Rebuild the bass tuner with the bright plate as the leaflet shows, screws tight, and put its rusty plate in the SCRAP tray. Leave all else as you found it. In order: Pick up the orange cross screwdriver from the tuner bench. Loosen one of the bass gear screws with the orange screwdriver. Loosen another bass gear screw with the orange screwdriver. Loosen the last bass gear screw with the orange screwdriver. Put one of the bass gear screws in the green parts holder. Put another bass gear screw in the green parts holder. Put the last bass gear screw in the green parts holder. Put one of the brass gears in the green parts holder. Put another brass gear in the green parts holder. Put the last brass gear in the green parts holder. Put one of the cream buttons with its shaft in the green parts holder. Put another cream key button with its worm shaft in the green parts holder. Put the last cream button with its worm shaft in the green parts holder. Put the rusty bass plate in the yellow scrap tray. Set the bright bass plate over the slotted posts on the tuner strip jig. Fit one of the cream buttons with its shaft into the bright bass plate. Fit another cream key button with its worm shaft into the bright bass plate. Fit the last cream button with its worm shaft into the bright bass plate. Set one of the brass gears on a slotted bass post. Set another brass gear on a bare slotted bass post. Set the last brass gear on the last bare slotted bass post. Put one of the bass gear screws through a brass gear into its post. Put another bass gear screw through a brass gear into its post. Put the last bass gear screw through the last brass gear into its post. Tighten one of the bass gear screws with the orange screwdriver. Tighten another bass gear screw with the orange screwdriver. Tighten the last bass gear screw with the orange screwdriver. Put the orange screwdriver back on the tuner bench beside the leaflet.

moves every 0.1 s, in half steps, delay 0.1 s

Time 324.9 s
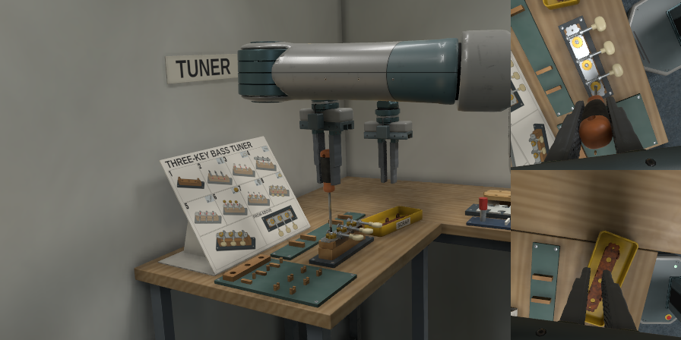C510 R591586644500600500581500442018e673510665 L539568571501600500557500418033e505500492

L500502497501650502500e500504500
L500502497500650500500
L500502497500648500500
L500502497500648500500
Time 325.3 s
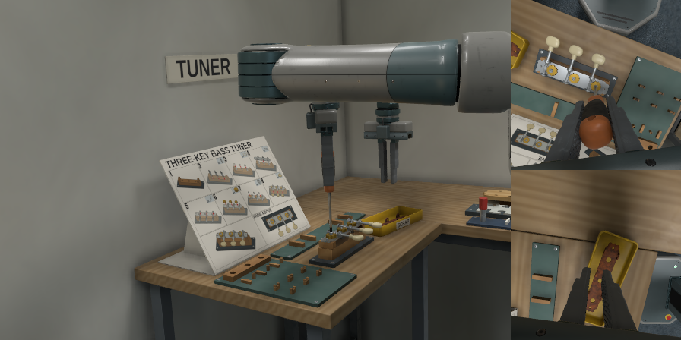C510 R591586644500600500581500442018e673510665 L539568571500600500477500403033e505500492

L500502497500648500500e502508506
L500502497500650500500
L500502497500650500500
L500502497500652500500e502506506
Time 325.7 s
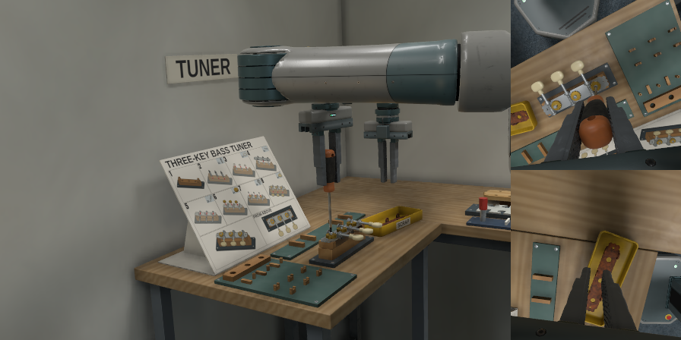C510 R591586644500600500581500442018e673510665 L539568571500600500413500450033e505501492

Re497508500 L500500497500642500500
L499494496500602500500
L499490496500546500500
L499488496501470502500
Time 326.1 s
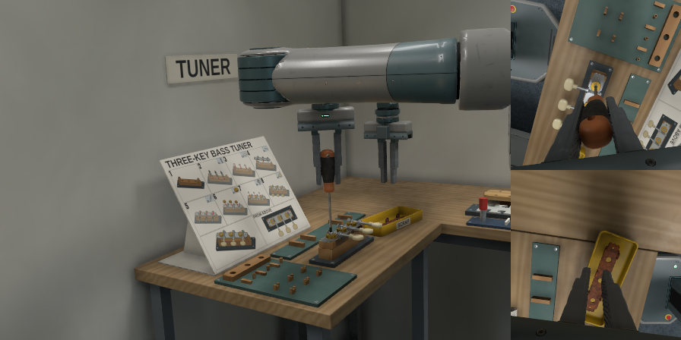C510 R591586644500600500581500442018e673510665 L539568571501600500402501519033e506502493

L500490497501408502500e501490502
L502494496501370502500e501490502
L502496496500354500500
L502496496500350500500
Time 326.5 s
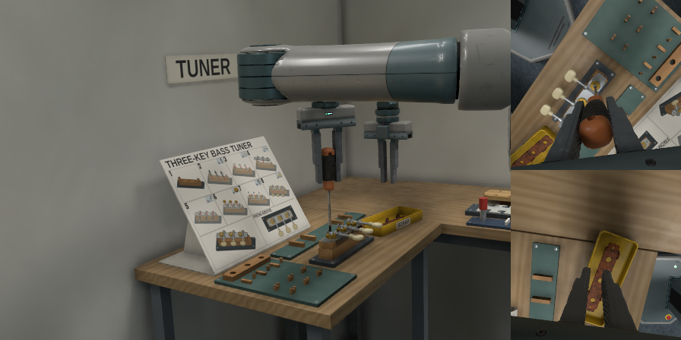C510 R591586644500600500581500442018e673510665 L539567571500600500404500473033e505501492

L500498497500348500500e501492502
L500498497500348500500
L500498497500348500500
L502498496500348500500
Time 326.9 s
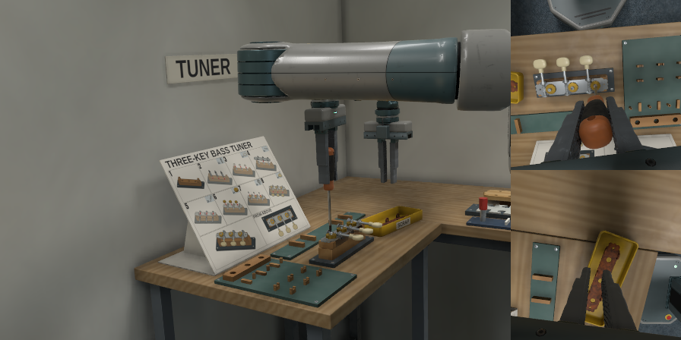C510 R591586644500600500581500442018e673511665 L539567571500600500456500410033e505500492

L502498496500348500500
L502498496500348500500e501492502
L500498497500348500500
L500496497500348500500
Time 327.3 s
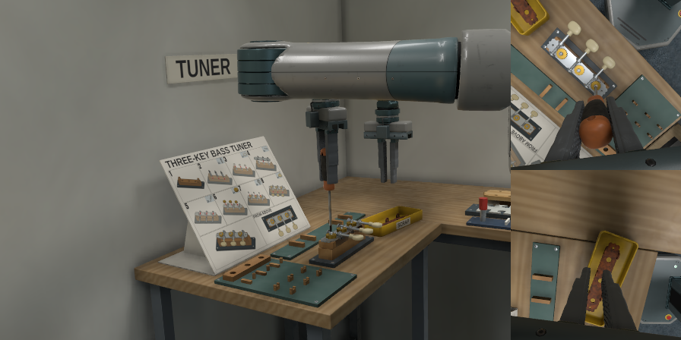C510 R591586644500600500581500442018e673511665 L539567571500600500539500408033e505499492

L500496497500348500500
L502498496500348500500e501492502
L502498496500348500500
L502498496500348500500
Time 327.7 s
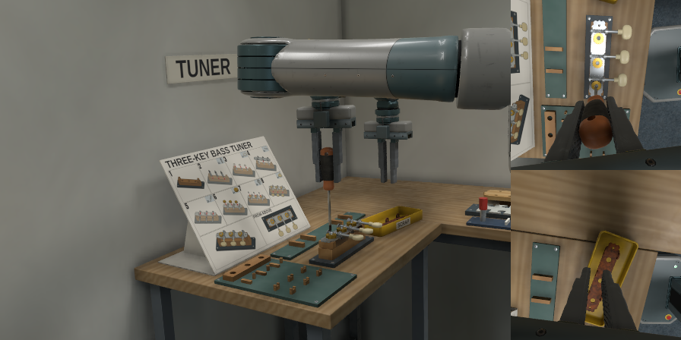C510 R591586644500600500581500442018e673511665 L539567571500600500595500468033e505498492

L503498498500348500500
L500498497500348500500e502488503
L500498497500348500500
L500498497500350500500
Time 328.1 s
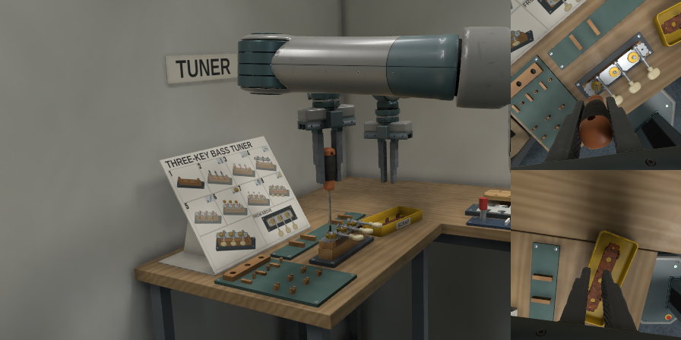C510 R591586644500600500581500442018e673511665 L539567571500600500587500550033e506496492

L503496498500362500500
L502498499500384500500
L500504497500424500500
L500510497
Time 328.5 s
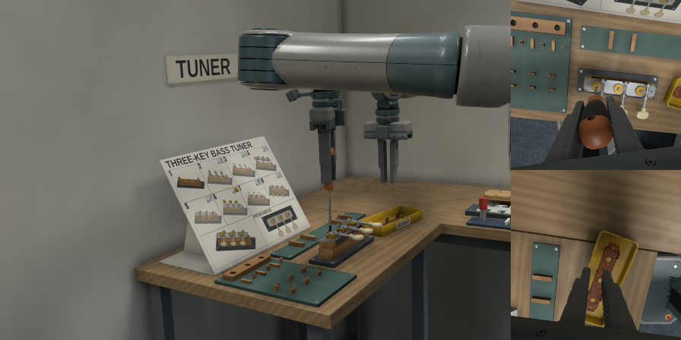C510 R591586644500600500581500442018e673511665 L539567571500600499530501595033e506494493

L502510496
L502506496501496502500
L500502497501498502500
hold
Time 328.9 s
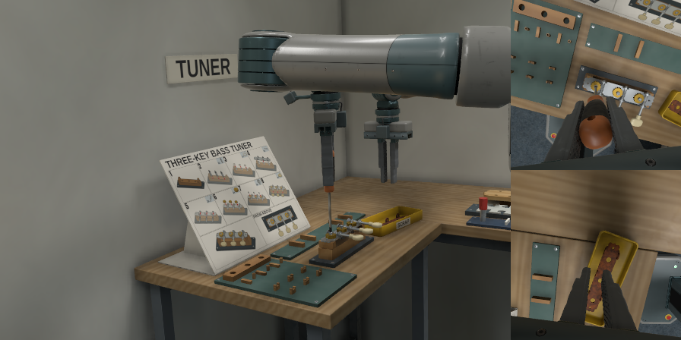C510 R591586644500600500581500442018e673510665 L539568571500600500520500598033e506495493

hold
L499502496500548500500e500500500
L499502496500596500500
L499502496500634500500
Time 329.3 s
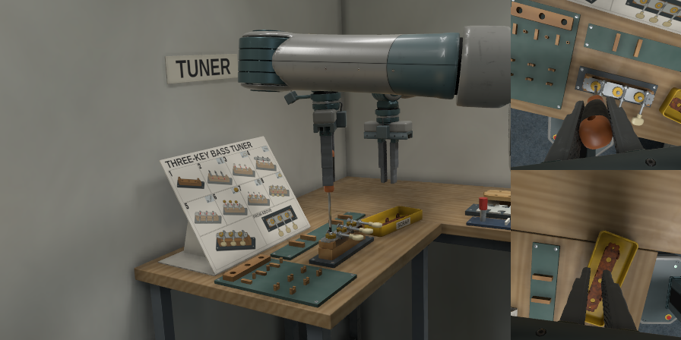C510 R591586644500600500581500442018e673511665 L539568571500600500530500596033e506495493

L499502496500646500500
L499502496501650502500e501512504
L499502496501650502500
L499502496501650502500
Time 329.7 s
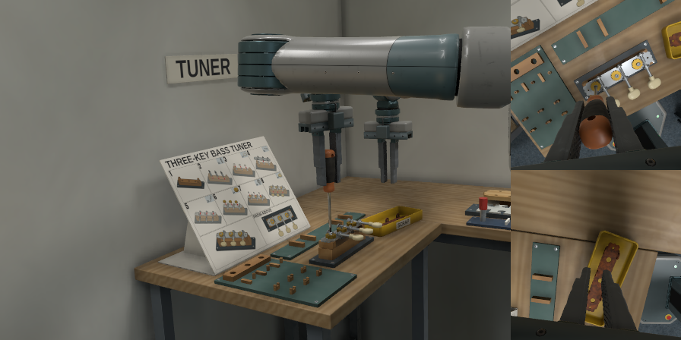C510 R591586644500600500581500442018e673510665 L539568571500600500589500546033e506497492

L499502496501650502500
L500502497500650500500e502510506
L500502497500650500500
L500502497501650502500
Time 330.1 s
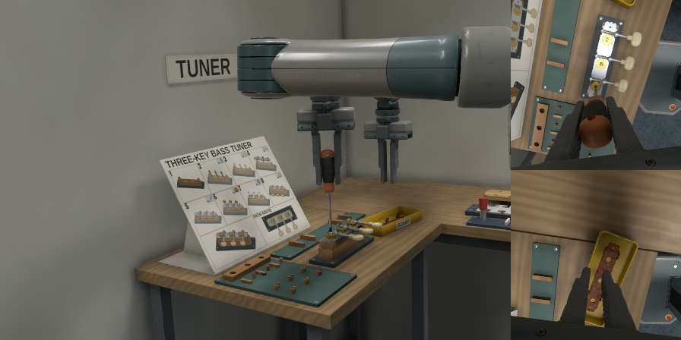C510 R591586644500600500581500442018e673510665 L539568571501600500594500466033e505498492

L500502497501650502500
L500502497501650502500e501504502
Re496502501 L500502497500650500500
L499502498500650500500
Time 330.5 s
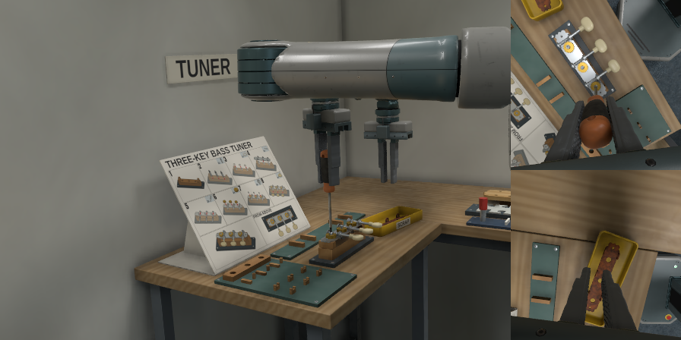C510 R591586644500600500581500442018e673510665 L539569571501600500539500408033e505499492

L499502498500650500500
L500502497501650502500
L500502497501650502500
L500502497501650502500
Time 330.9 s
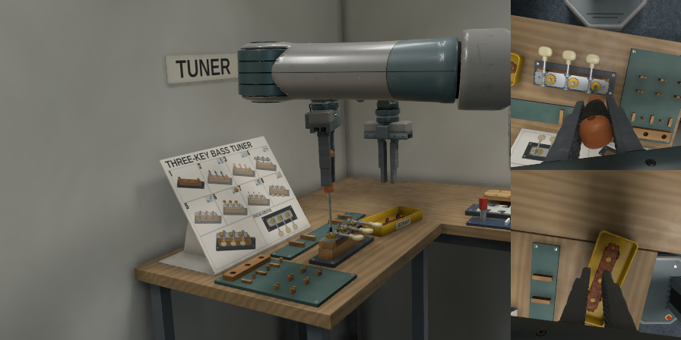C510 R591586644500600500581500442018e673510665 L539569571501600500458500409033e505500492

L500502497500650500500e502508506
L502502496500650500500
L502502496500652500500
L502500496500642500500
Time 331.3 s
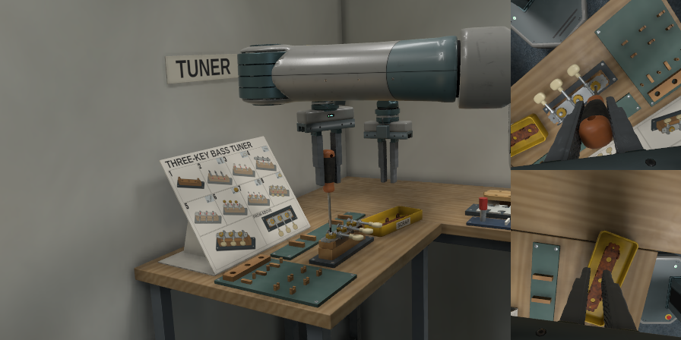C510 R591586644500600500581500442018e673509665 L539569571501600500405500469033e505501493

L499494496500602500500
L499490496500546500500
L500488497500470500500e502486503
L500490497501410502500
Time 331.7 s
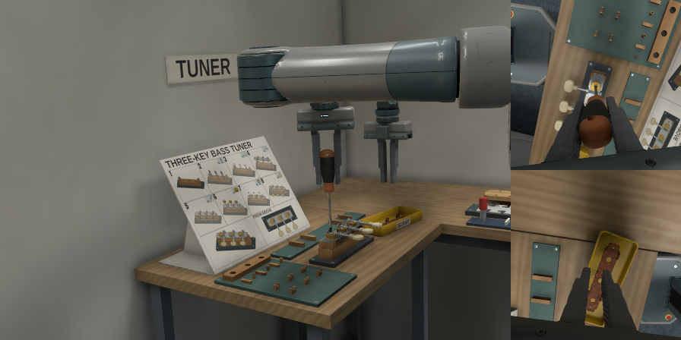C510 R591586644500600500581500442018e673509665 L539568571501600500402501520033e505502492

L502494496501370502500
L502496496500354500500
L499496496500350500500
L499498496500348500500e500496500
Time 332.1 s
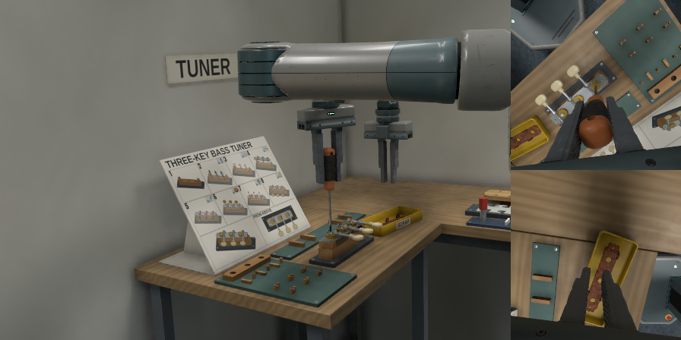C510 R591586644500600500581500442018e673510665 L539567571500600500411500454033e505500492

L500498497500348500500
L500498497500348500500e501490502
L502498496500348500500
L500496497500348500500
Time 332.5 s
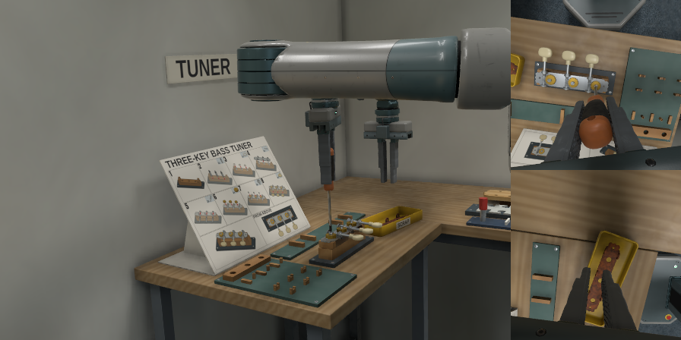C510 R591586644500600500581500442018e673510665 L539567571501600500476500403033e505499492

L502496496500348500500e502488503
L500498497500348500500
L502498496500348500500
L502498496500348500500
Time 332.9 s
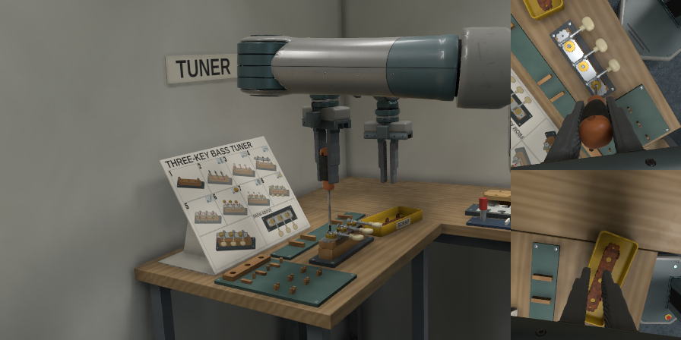C510 R591586644500600500581500442018e673510665 L538567571500600500557500418033e505497492

L502498496500348500500e501494502
L502498496500348500500
L502498496500348500500e502488503
L503496498500348500500
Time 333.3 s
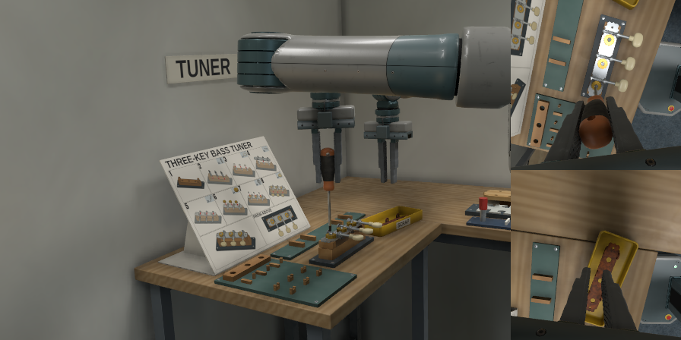C510 R591586644500600500581500442018e673510665 L539567571500600500599500489033e506496492

L502496499500348500500
L502498499500348500500e503488505
L500498497500352500500
L500498497500364500500
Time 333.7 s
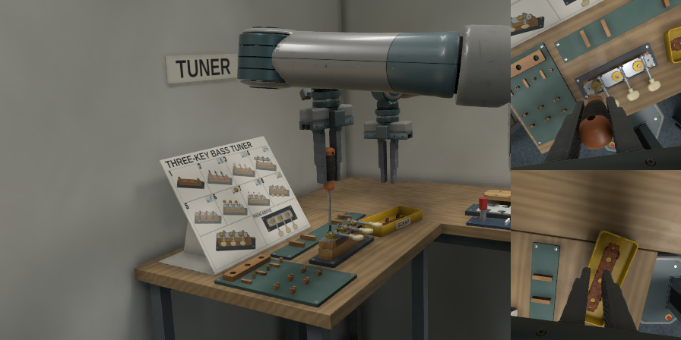C510 R591586644500600500581500442018e673510665 L539567571500600500574500567033e506494492

L500498497502384499500
L500504497502422499500
L502510496
L502510496
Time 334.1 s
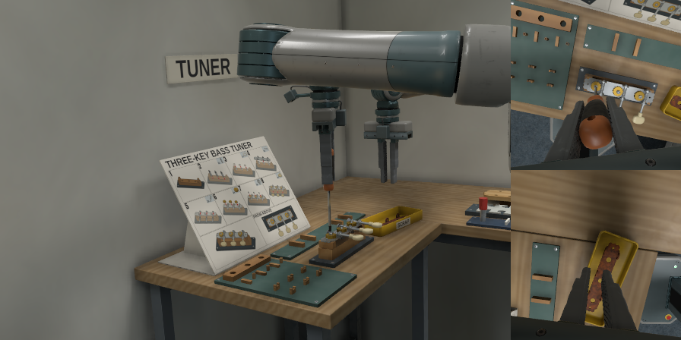C510 R591586644500600500581500442018e673510665 L539568571500600500523500597033e506493492

hold
hold
L500502497500508503500
L499502496500548503500e502504506
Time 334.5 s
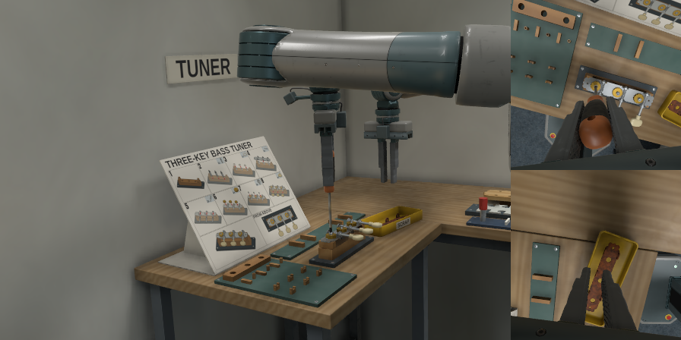C510 R591586644500600500581500442018e673510665 L539569571500600500519500598033e506493492

L499502496501594502500
L499502496500630500500e500512503
L499502496500644500500
L498502497500648500500
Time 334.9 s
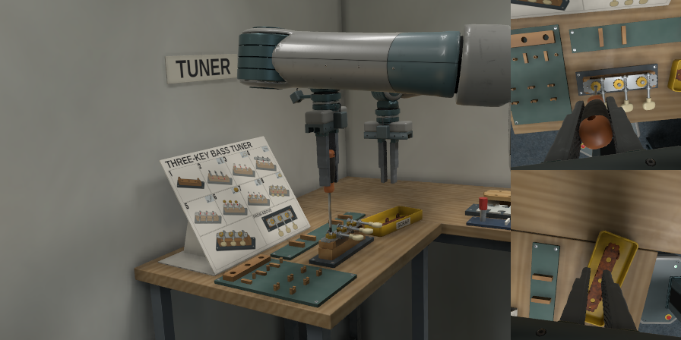C510 R591586644500600500581500442018e673510665 L539569571500600500563500578033e506494492

L499502498501650502500e501512504
L498502497501650502500
L499502496501650502500
L499502496501650502500
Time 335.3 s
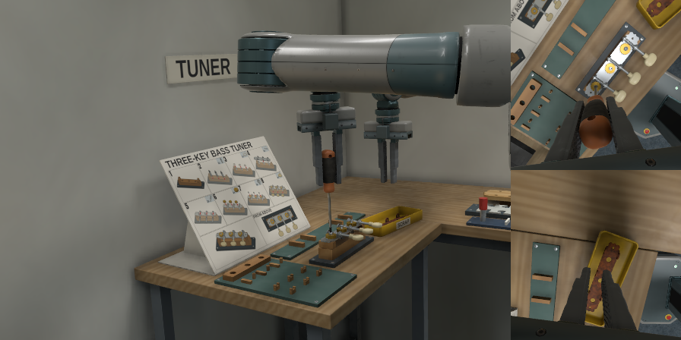C510 R591586644500600500581500442018e673510665 L539569571501600500600499506033e506496492

L500502497501650502500e502512506
L500502497501650502500
L499502498501650502500
L499502498501650502500e503508508
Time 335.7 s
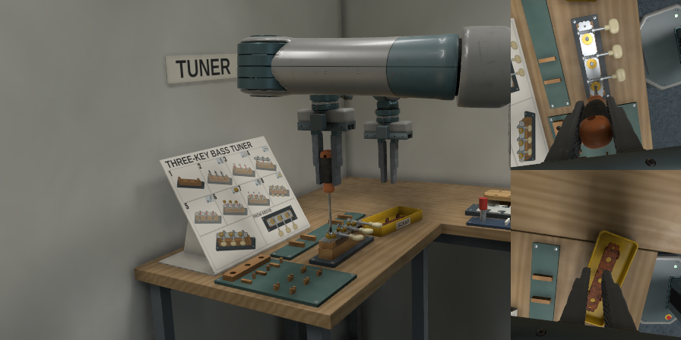C510 R591586644500600500581500442018e673510665 L539569571501600500572500431033e505497492

L499502498501650502500
L500502497501650502500
L500502497501650502500
L500502497501650502500e503506508
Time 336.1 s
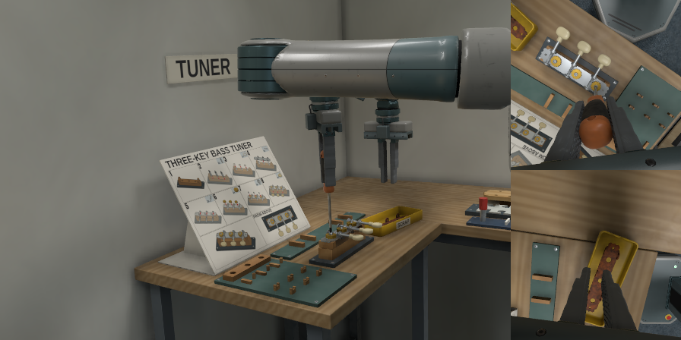C510 R591586644500600500581500442018e673510665 L539569571501600500498500400033e505498492

L500502497500650500500
L500502497500650500500
L500502497500652500500
L500502497501654502500e503506508
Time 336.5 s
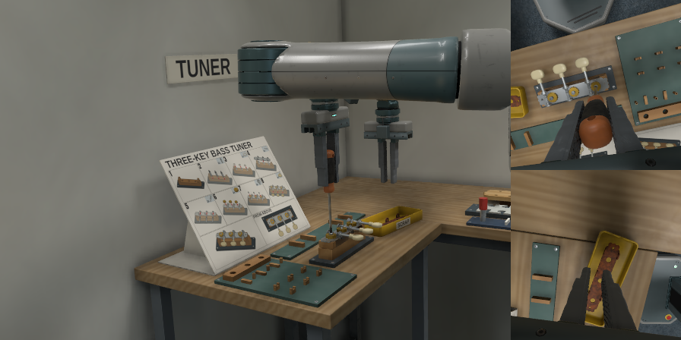C510 R591586644500600500581500442018e673510665 L539569571501600500425501433033e505499492

L500502497501656502500
L502500496501644502500
L500494497500600500500
L500490497500540500500
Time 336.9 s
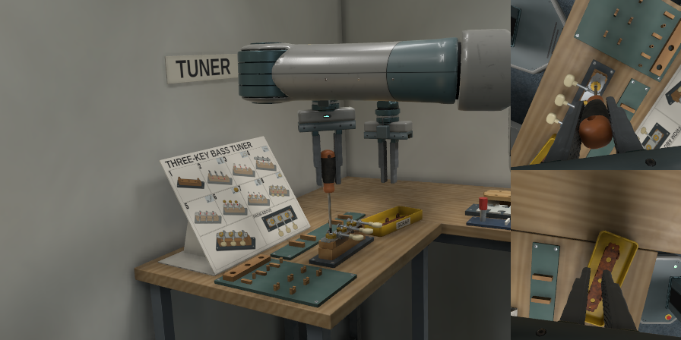C510 R591586644500600500581500442018e673510665 L539569571500600500400500510033e506500492

L500488497500464500500
L500490497500404500500e501490502
L502494496500368500500e501490502
L499496496500354500500
